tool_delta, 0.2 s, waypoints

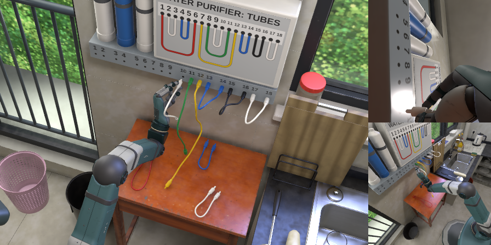R 29 1222 1155, 70 -35 63, -51 -86 9, 3, tips 16 34 124, 16 58 126, 7 45 62. Base. Camera 1649, 3 78 63, 100 -4 0

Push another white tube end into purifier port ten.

R500500500500500500497t500512496i502488496m500500500 B500500500
